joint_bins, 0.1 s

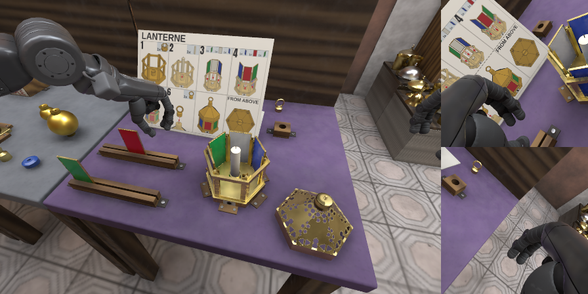R joints 142 71 -104 116 -94 79 -135, 490 -315 205, 0 0 -100, 100 1 0, 48, tips 15 15 125, 23 78 126, 6 79 126, -10 40 66, -21 39 60. L joints 135 57 -111 108 100 -53 14, 536 197 158, 2 -3 -100, -80 59 -3, 19, tips 15 -30 124, 24 -64 125, 6 -64 125, -10 -40 66, -22 -39 60. Torso joints 151. Base. Head 6 32. Camera 189 10 450, 71 10 -70, 11 -99 -2

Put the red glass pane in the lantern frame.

128 128 128 128 128 128 128 129 128 128 128 128 128 128 128 128 128 128 128 128 128 128 128 129 130 126 125 121 123 139 51 128 128 128 128 128 128 128 128 128 128 128 128 128 128 128 128 128 128 128 128 128
